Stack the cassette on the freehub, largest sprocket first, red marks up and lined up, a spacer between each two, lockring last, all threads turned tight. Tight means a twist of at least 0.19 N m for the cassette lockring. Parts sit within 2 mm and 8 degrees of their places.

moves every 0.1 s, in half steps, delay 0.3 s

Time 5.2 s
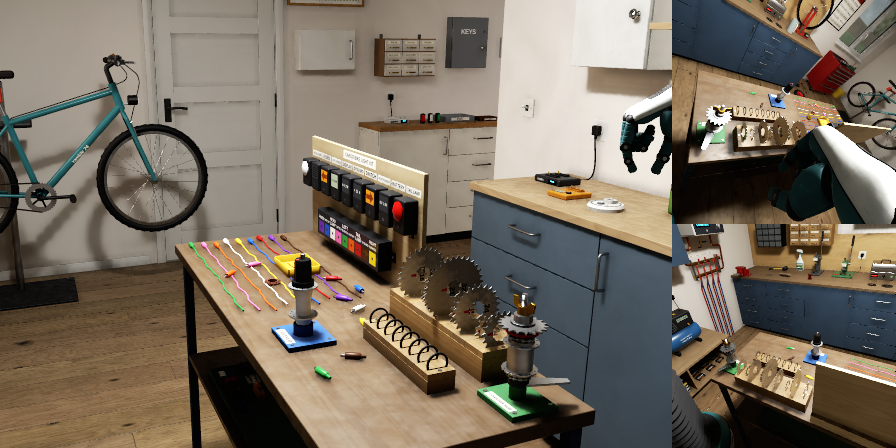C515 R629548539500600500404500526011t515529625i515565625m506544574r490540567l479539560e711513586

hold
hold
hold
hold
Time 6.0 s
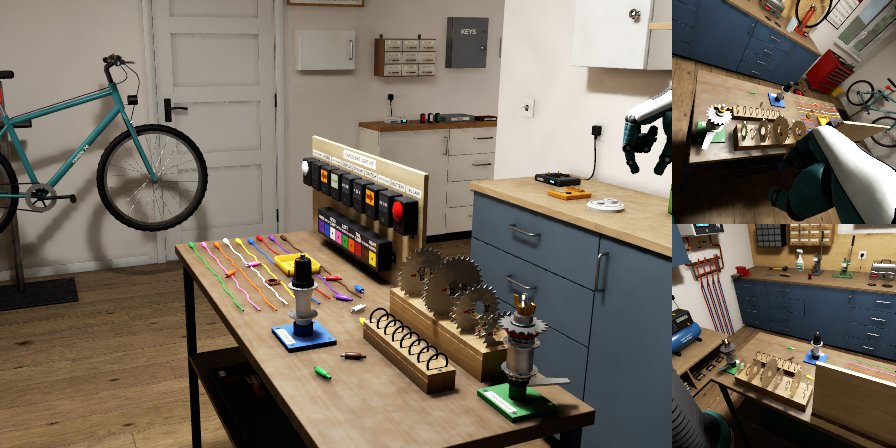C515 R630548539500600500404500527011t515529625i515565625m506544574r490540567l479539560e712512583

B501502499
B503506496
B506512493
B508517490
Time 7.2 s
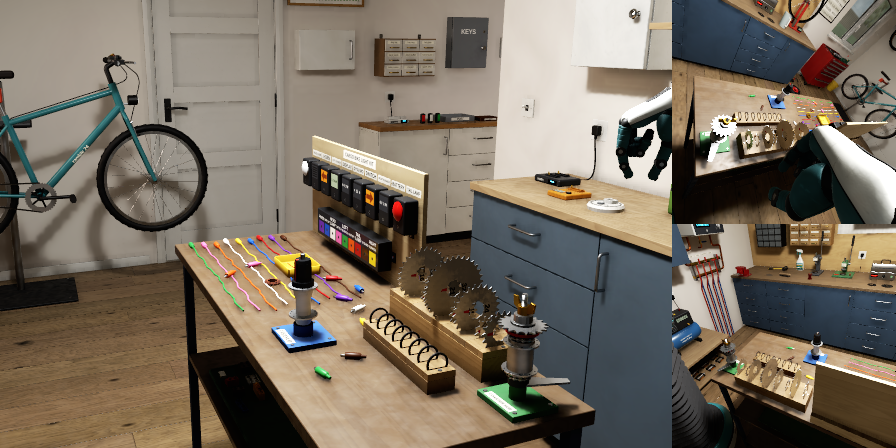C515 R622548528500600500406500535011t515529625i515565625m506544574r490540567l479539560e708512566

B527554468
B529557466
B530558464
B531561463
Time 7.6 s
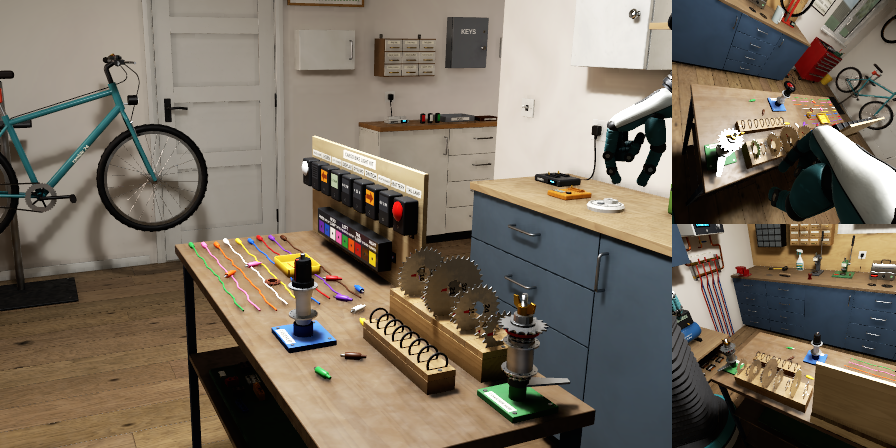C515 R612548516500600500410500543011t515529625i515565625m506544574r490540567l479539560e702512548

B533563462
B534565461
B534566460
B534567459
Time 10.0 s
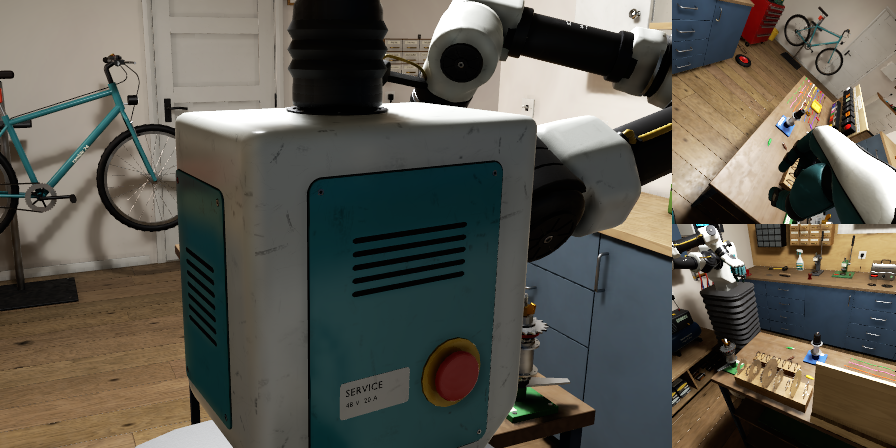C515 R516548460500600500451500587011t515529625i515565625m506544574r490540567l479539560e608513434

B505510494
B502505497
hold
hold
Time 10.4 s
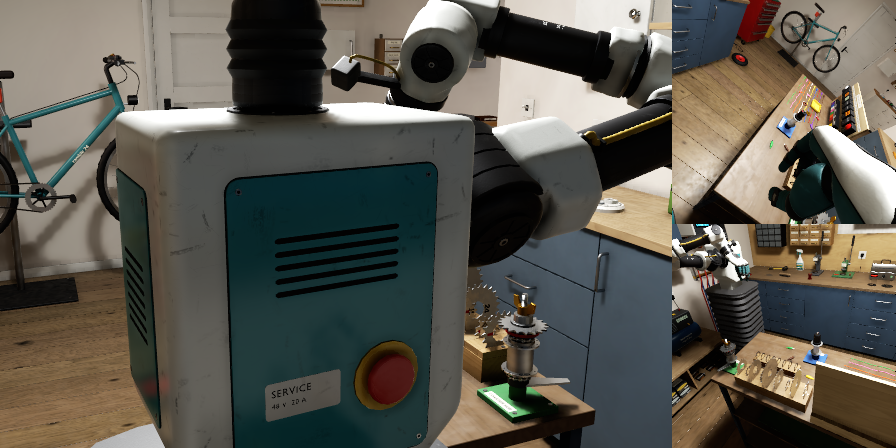C515 R511548459500600500454500589011t515529625i515565625m506544574r490540567l479539560e600513430

hold
hold
hold
hold
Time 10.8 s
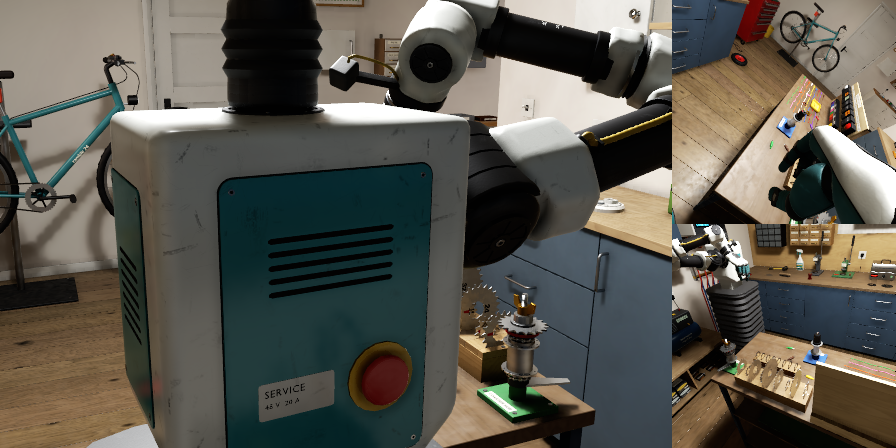C515 R510548459500600500454500589011t515529625i515565625m506544574r490540567l479539560e599513429

B501501499
B505505496
B510511491
B514517486
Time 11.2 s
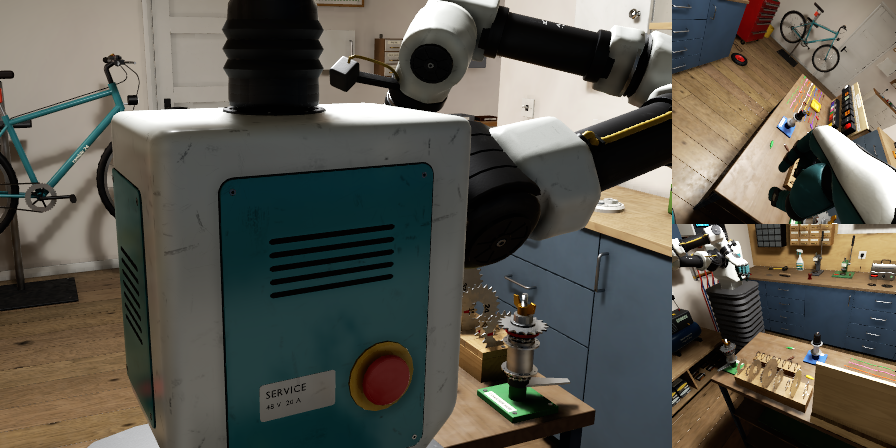C515 R511548459500600500454500589011t515529625i515565625m506544574r490540567l479539560e599512428

B519522482
B524527478
B529531474
B533535470
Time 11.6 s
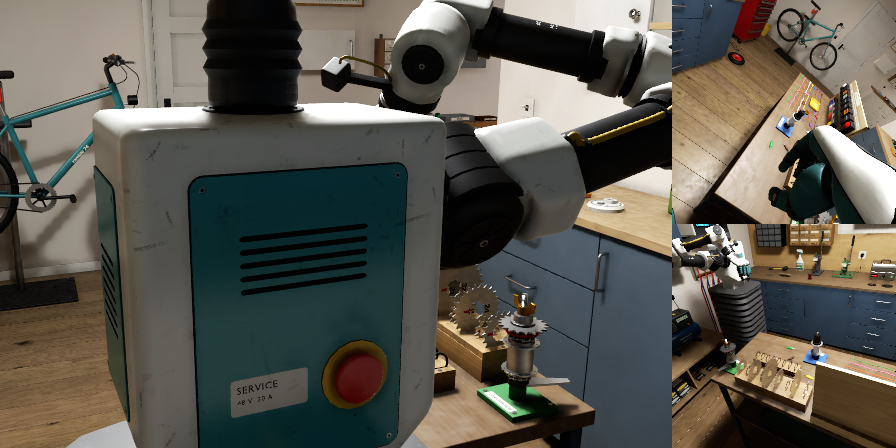C515 R508549460500600500457500590011t515529625i515565625m506544574r490540567l479539560e595512427

B536539467
B539542464
B543546461
B546549458
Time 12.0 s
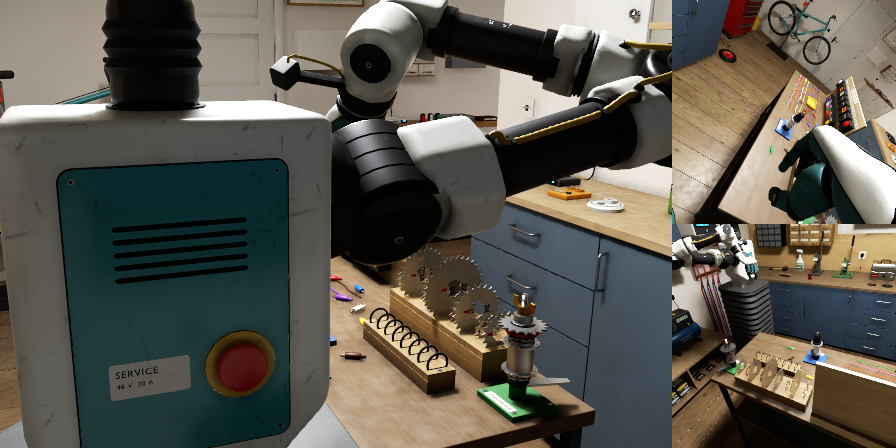C515 R496548463500600500465500594011t515529625i515565625m506544574r490540567l479539560e583512423

B547550457
B548552456
B550553455
B551554454
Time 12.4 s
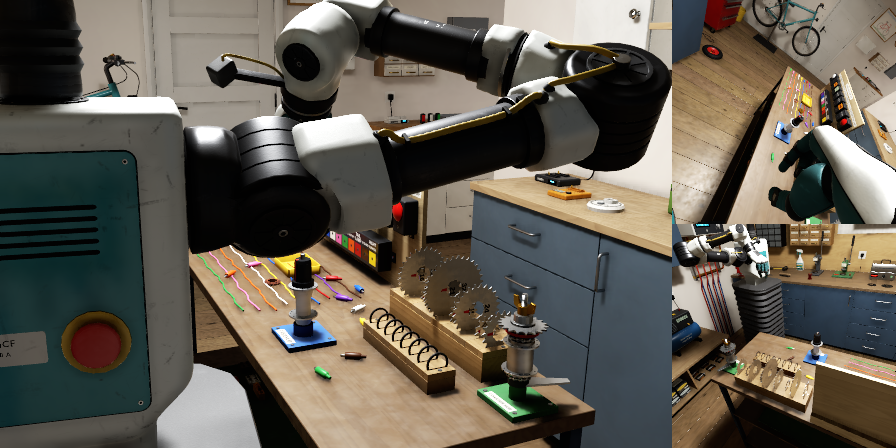C515 R481548469500600500476500597011t515529625i515565625m506544574r490540567l479539560e563512420

B551554453
B550553454
B549551456
B547549458
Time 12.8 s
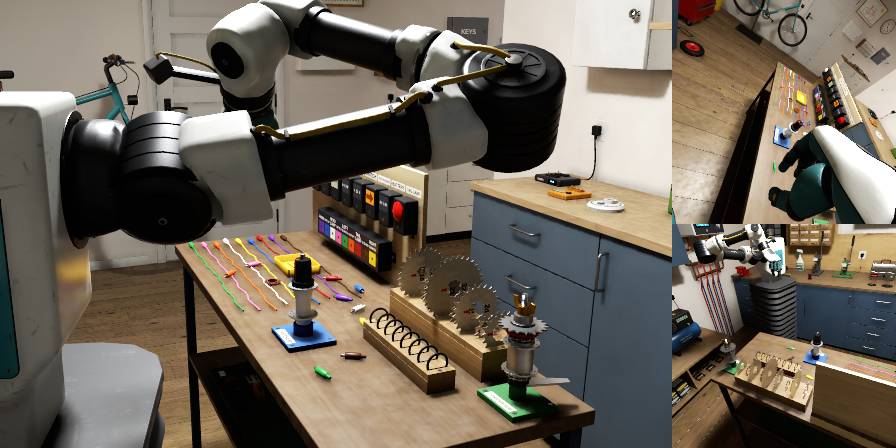C515 R465548479500600500489500599011t515529625i515565625m506544574r490540567l479539560e540513419

B546549458
B542546461
B539542464
B536539467
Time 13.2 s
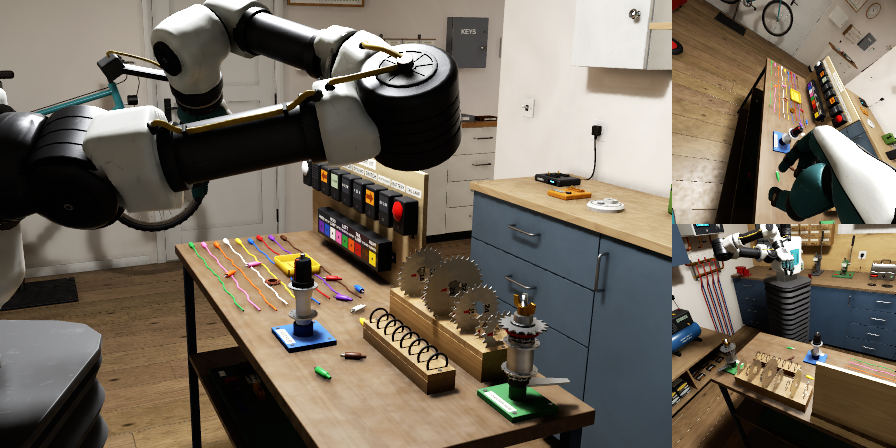C515 R450548490500600500502500600011t515529625i515565625m506544574r490540567l479539560e517513421

B533535470
B528531474
B524526478
B520522482
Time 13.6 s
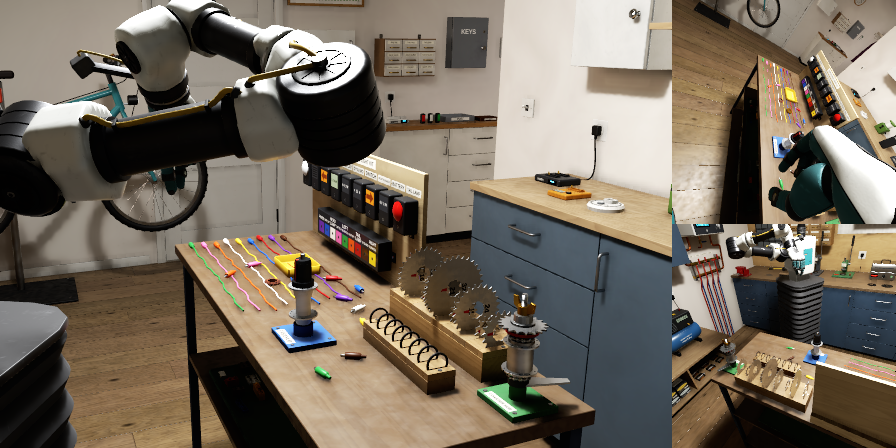C515 R440548501500600500513500599011t515529625i515565625m506544574r490540567l479539560e498513425

B514516486
B509511491
B505506495
hold
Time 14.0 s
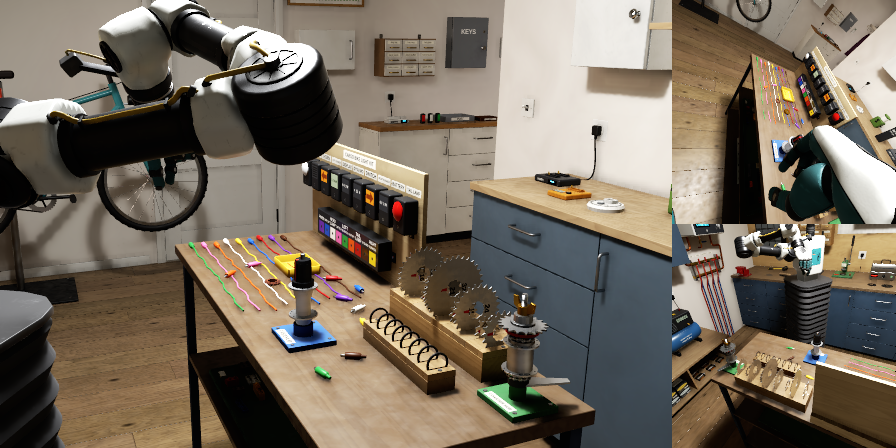C515 R434548508500600500519500598011t515529625i515565625m506544575r490540567l479539560e487513428

hold
hold
hold
hold
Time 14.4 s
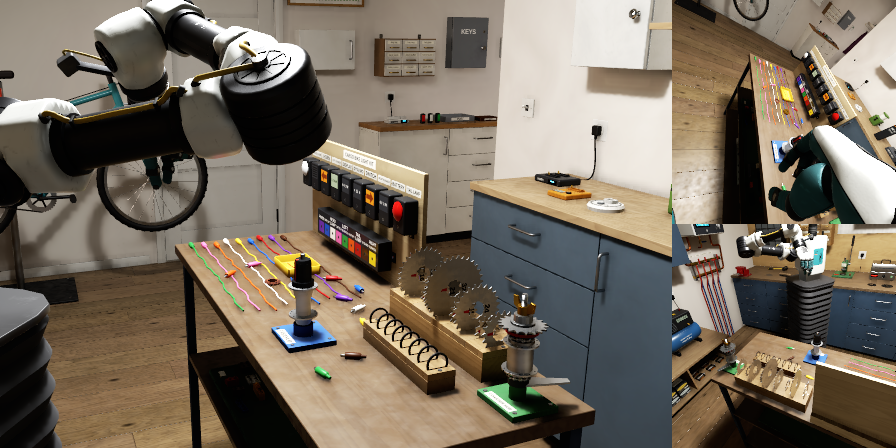C515 R434548509500600500520500598011t515529625i515565625m506544575r490540567l479539560e484513429

hold
hold
hold
hold
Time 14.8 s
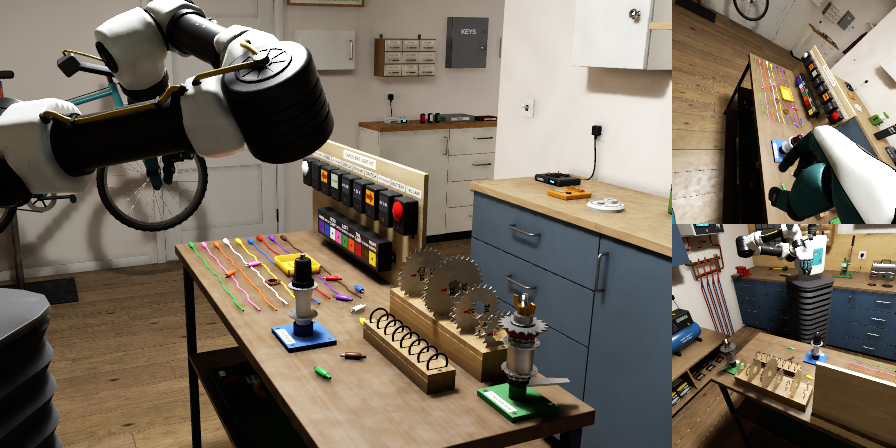C515 R434548508500600500520500598011t515529625i515565625m506544574r490540567l479539560e484512429

R494502505e504514505
R494516505e503532507
R494534505e506556511
R494546505e509580518
R494544505e508582519
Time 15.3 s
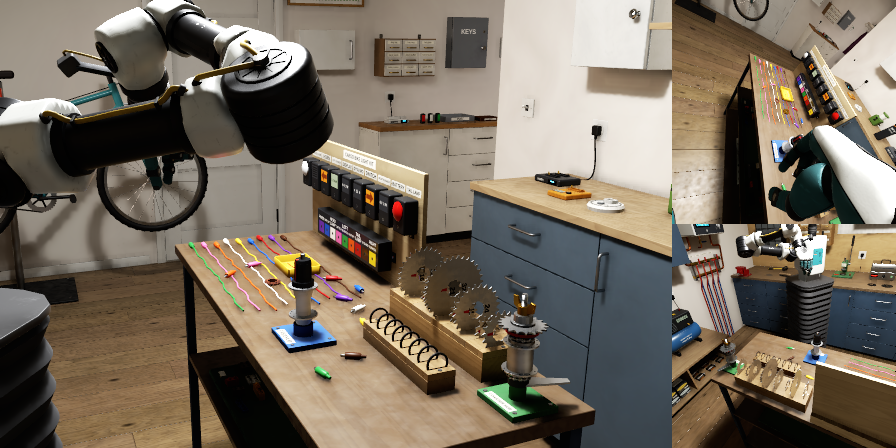C515 R434549508500600500520500598011t515529625i515565625m506544574r490540567l479539560e484513429

R495532504e509574521
R495514504e507552518
Re504526512
R493494503
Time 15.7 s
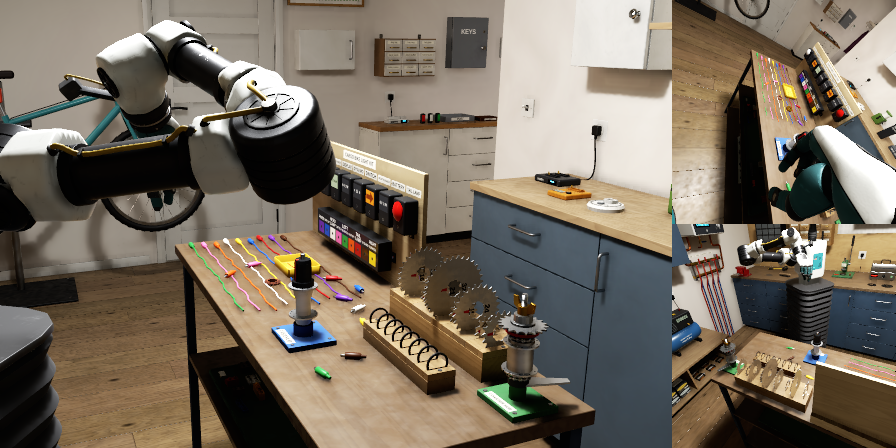C515 R434558508500600500520500598011t515529625i515565625m506544574r490540567l479539560e485526432

hold
hold
hold
hold
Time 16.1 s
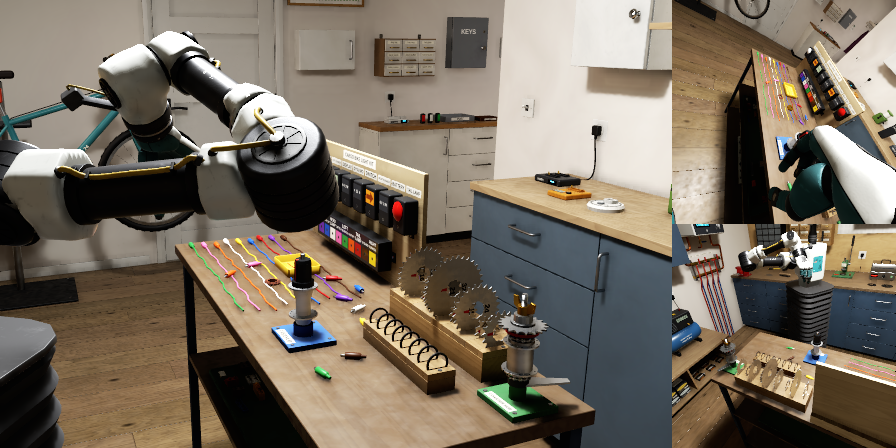C515 R434560508500600500520500598011t515529625i515565625m506544574r490540567l479539560e486532434

R491498505500500503500
R485498507499502508500e503506507
R479496509498504514500
R473496511496506521500
R466496512495508529500e504520515
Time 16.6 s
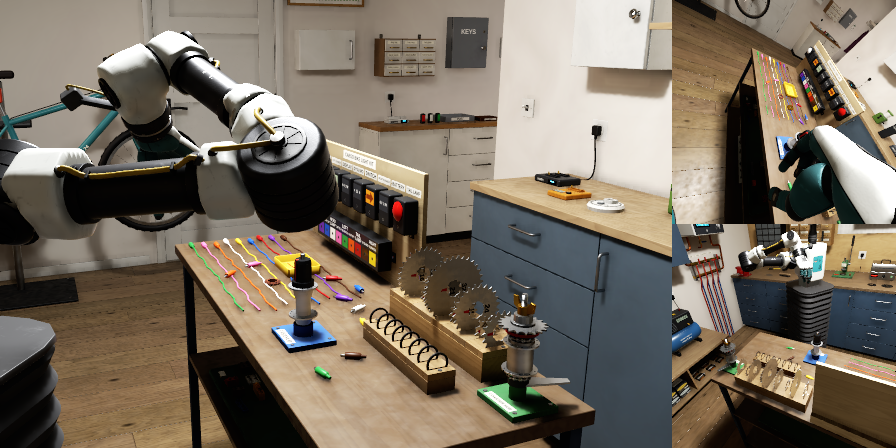C515 R434560508500600500521500598011t515529625i515565625m506544575r490540567l479539560e486533434

R460494514495510538500e508530522
R456490515492512545500e507536525
R453486518489516553500e505532522
R449480520485520558500e504538520
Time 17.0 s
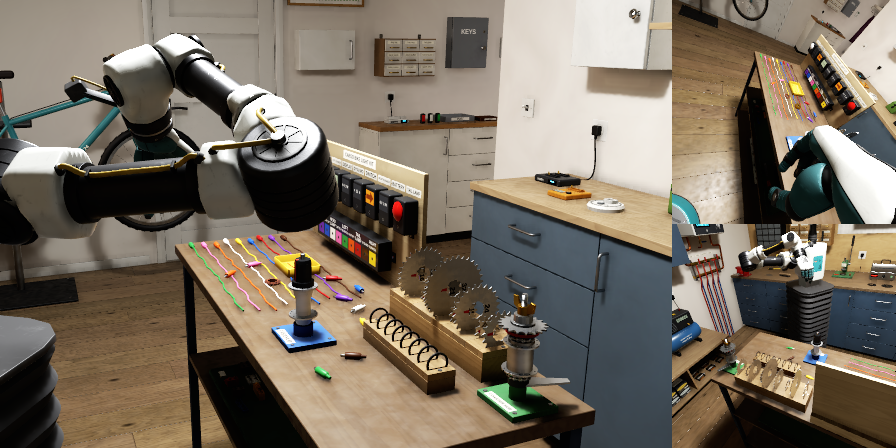C515 R429560509486599498524505597011t515529625i515565625m506544574r490540567l479539560e486533435

R448474521482522563500e503542523
R449466526477524570500e502546522
R454460529472528577500e499552524
R462452536467530580500e499558521
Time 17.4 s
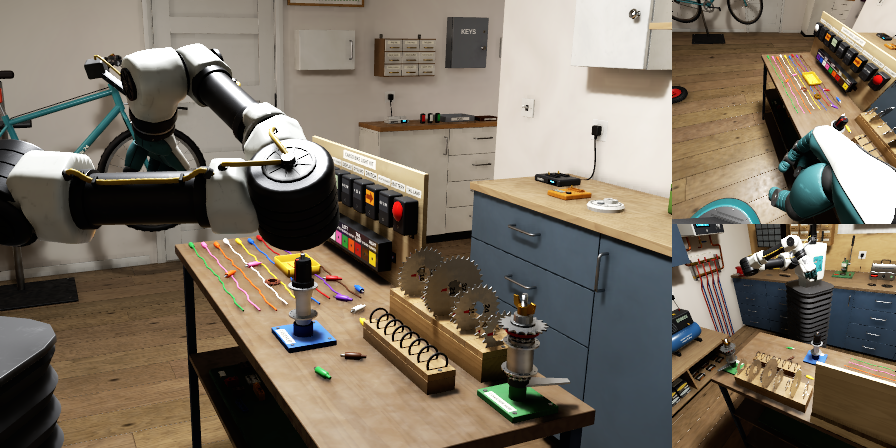C515 R420557511453588495529521593011t515529625i515565625m506544575r490540567l479539560e487539439

R471448541461532585500
R485442548455534590500
R500442554449534595500
R519444562441534599500e488562510
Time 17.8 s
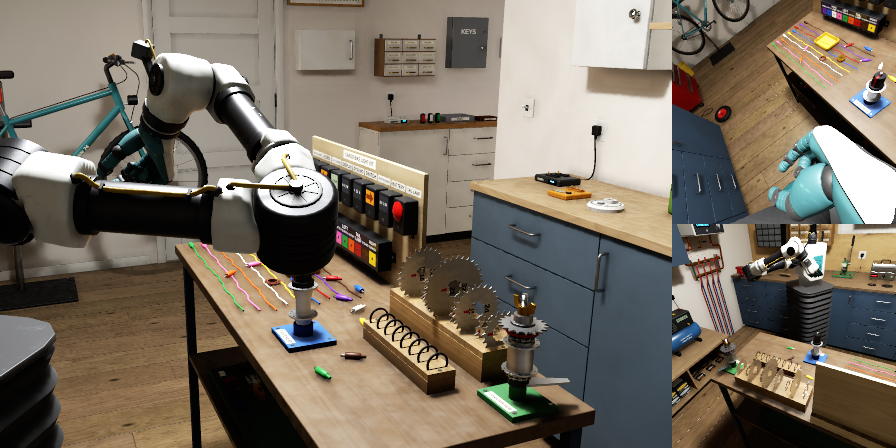C515 R410549516415552494527553581011t515529625i515565625m506544575r490540567l479539560e487549443

R540450568435534601500
R559460576429532606500
R579478582425528607500
R597500586421526612500
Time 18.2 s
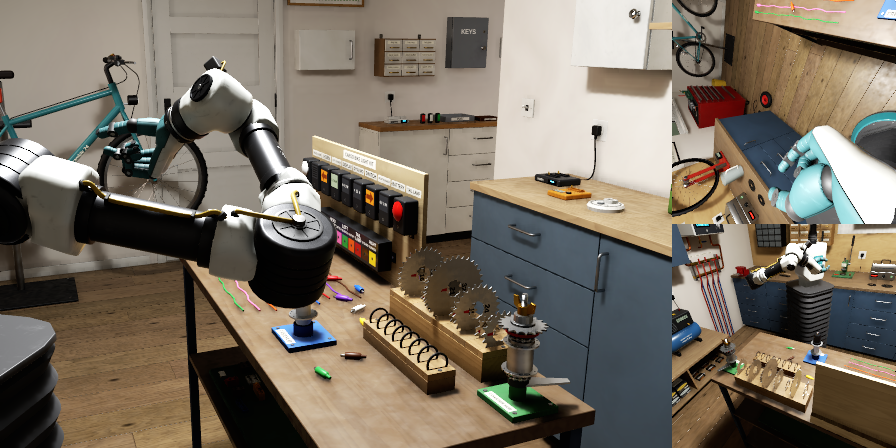C515 R410536526401491510497585552011t515528625i515565625m506544575r490540567l479539560e485560446

R617526588418524618500
R638554592420528621500
R651562592442538606500
R639550580470552568500
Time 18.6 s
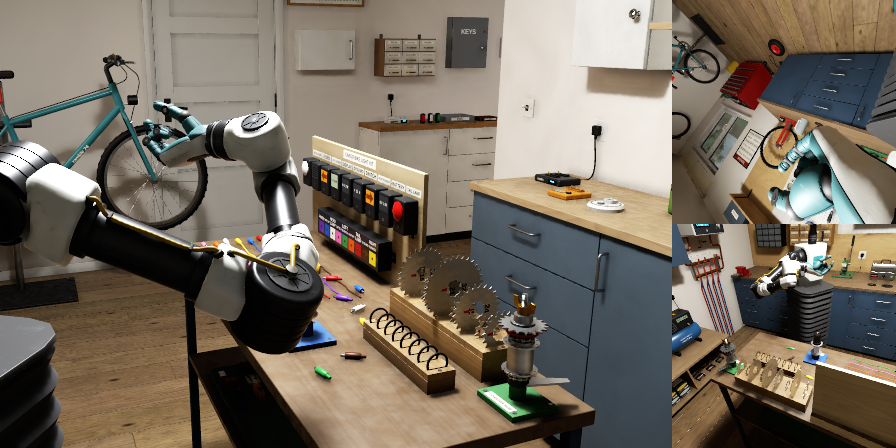C515 R424529541428444542447583518011t515528625i515565625m506544575r490540567l479539560e480576448

R625528566490562532500
R628514554495568517500
R643506544494568518500
R664504535490566529500
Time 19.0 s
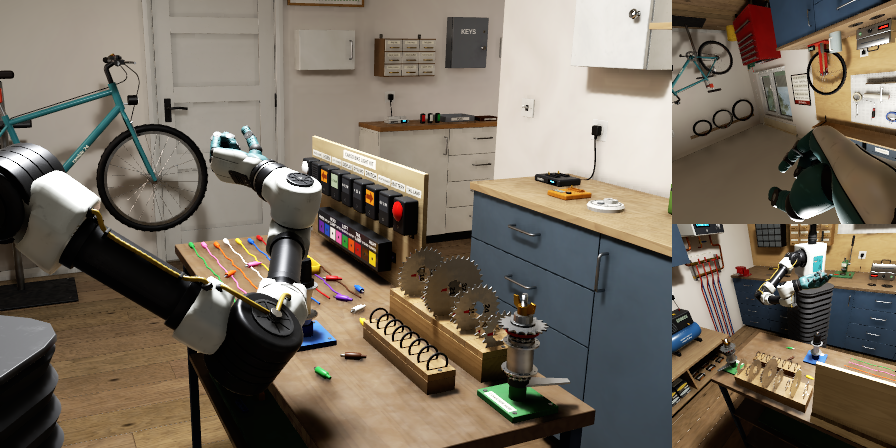C515 R458540562495441581404525512011t515528625i515565625m506544575r490540567l479539560e473588446

R674508524488562536500
R673520514484558541500
R659536506481552541500
R642550498478548543500
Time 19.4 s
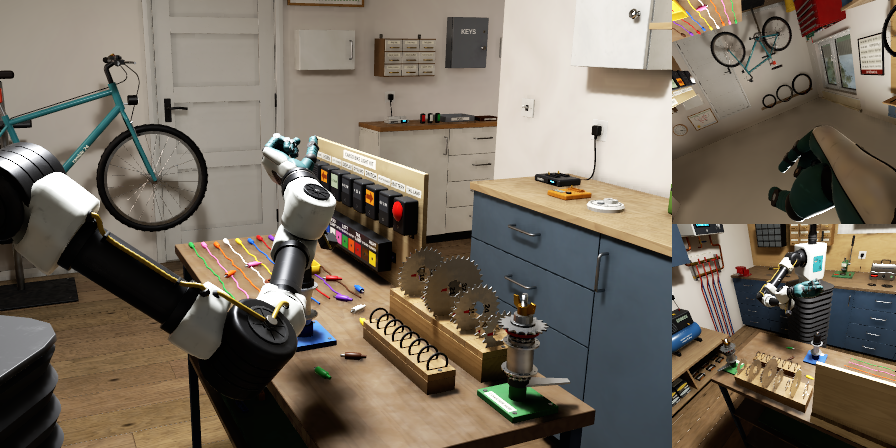C515 R488543571540449576415511552011t515528625i515565625m506544575r490540567l479539560e472589449

R623560493475542543500
R604566488473538543500
R584572483471532541500
R565574481471524541500
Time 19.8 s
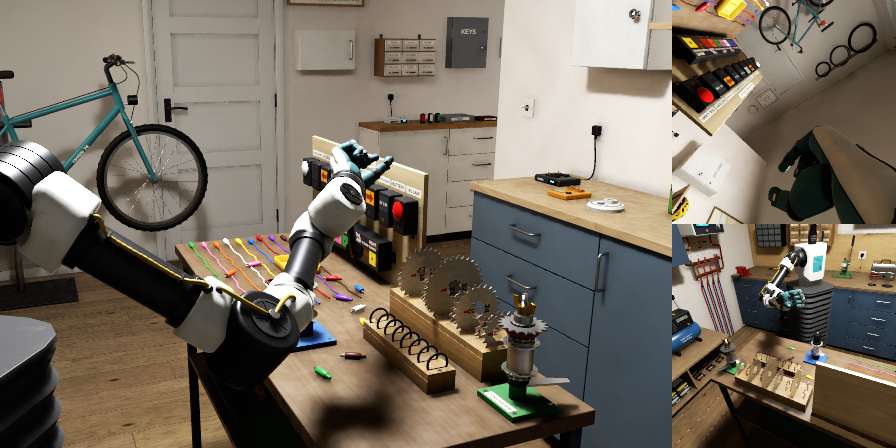C515 R523553572576475560438498578011t515528625i515565625m506544575r490540567l479539560e472589454

R546574481472518538500
R530570483472514538500
R516568485473510537500
R504562486476506534500
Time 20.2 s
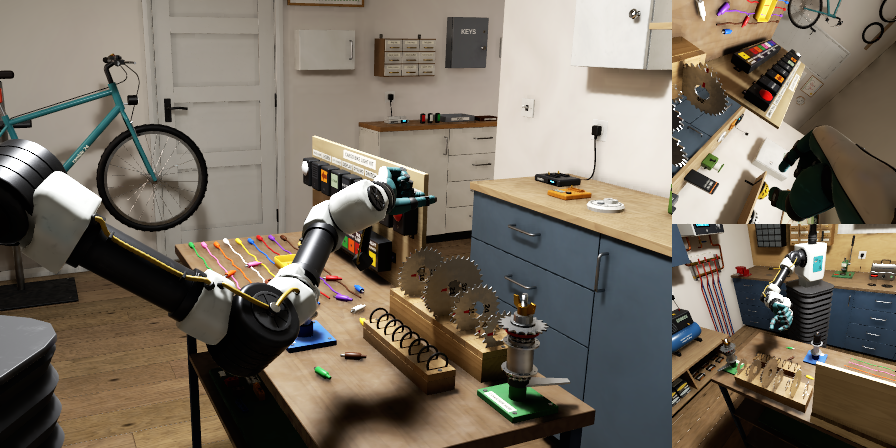C515 R540568569589506545455498589011t515528625i515565625m506544575r490540567l479539560e472588460

R497556487479502535500
R490548490482500535500
R483538495486498534500
R480528501494498531500
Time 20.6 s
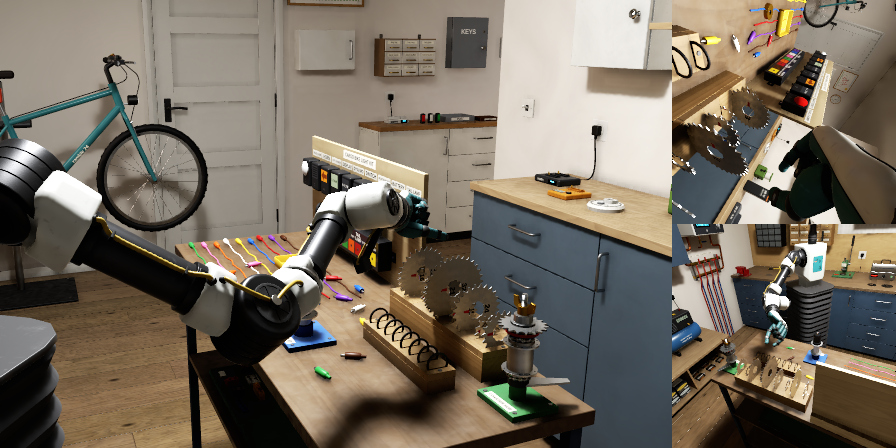C515 R546586565586540532463505593011t515528625i515565625m506544575r490540567l479539560e472586465

R483514504499498527500
R484508505502500522500
R488500507503500516500
R488500504503500513500
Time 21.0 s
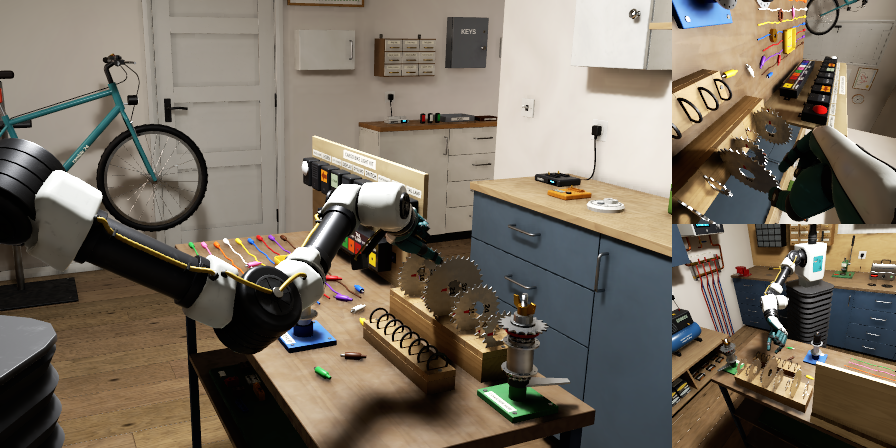C515 R544596564574561528461504592011t515528625i515565625m506544575r490540567l479539560e472584468

R493496503502498509500
hold
hold
hold
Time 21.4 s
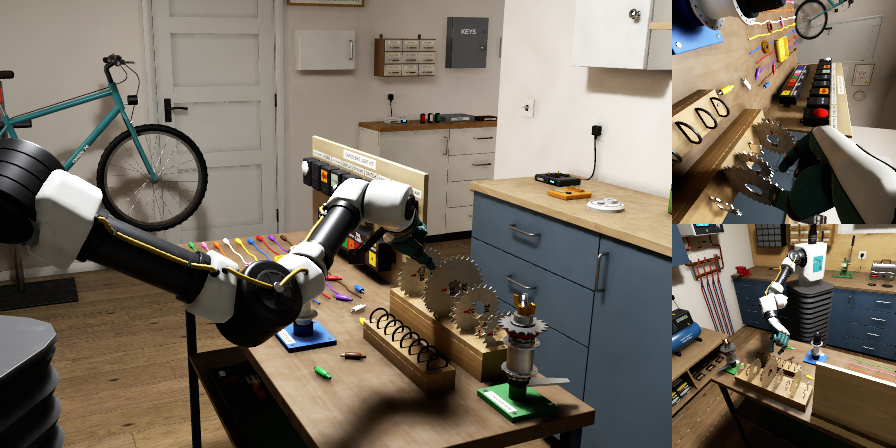C515 R541598566566570529461498592011t515528625i515565625m506544575r490540567l479539560e472583471

hold
hold
R495494497
R493492495
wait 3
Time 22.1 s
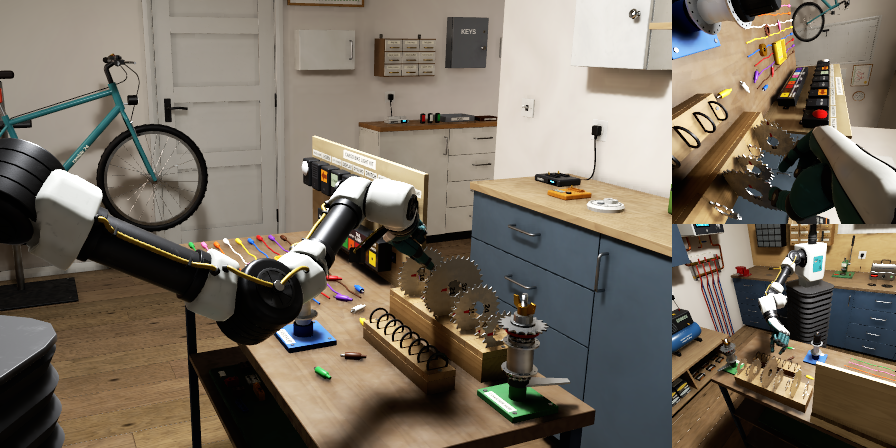C515 R541598566564571530460497592011t515528625i515565625m506544575r490540567l479539560e472583471

R512506506501502502500
R526518510
R533526515
R528524513
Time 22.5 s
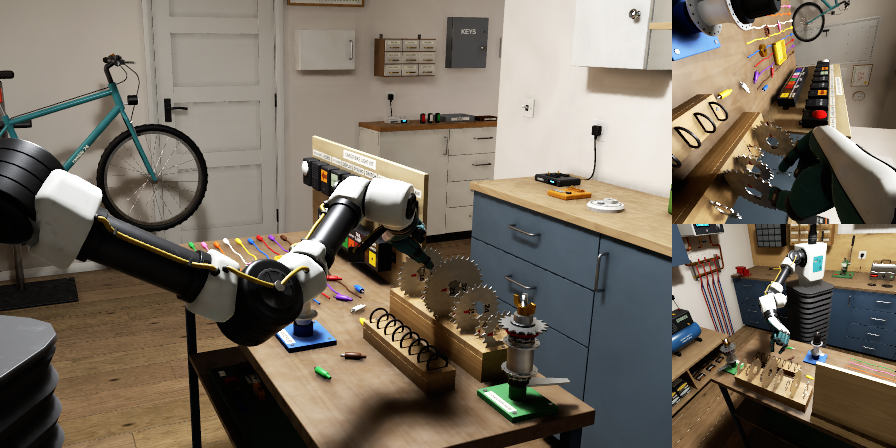C515 R540598566564571530460498592011t515528625i515565625m506544575r490540567l479539560e472583470

R515514509
R503502500500500500500
hold
Rt500507500i500495500
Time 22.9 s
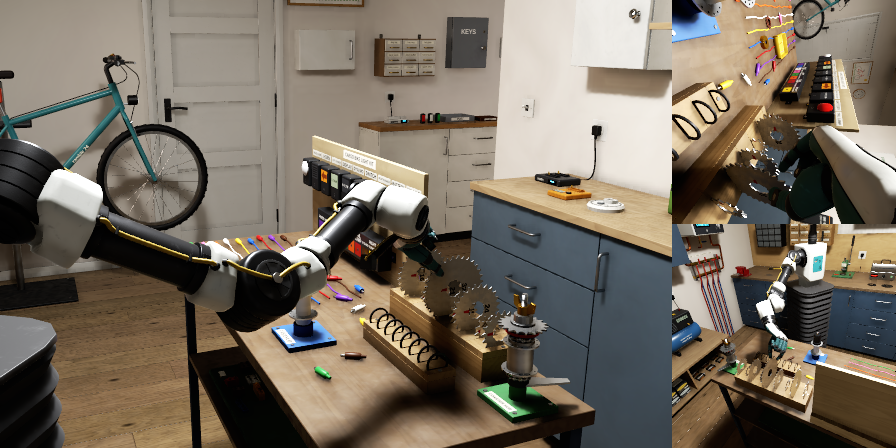C515 R546603569564571530461497592011t515528625i515565625m506544575r490540567l479539560e471581478

hold
Rt500506500i501495500
Rt500506500i501495500
R496496498t500505500i501495500
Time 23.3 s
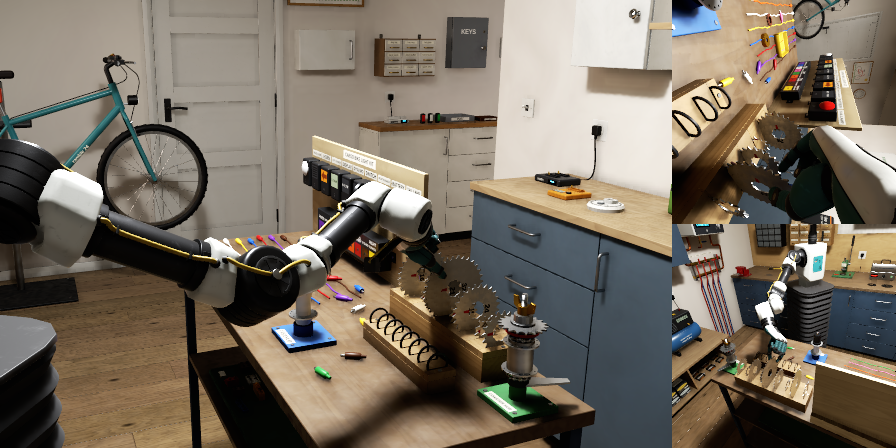C515 R547604569564571530461497592009t515530625i515564626m506544574r490540567l479539560e470580479

Rt500505500i500495500
Rt500505500i500495500
Rt500502500
Rt501514495i502487495m500500498r500500498l500500498
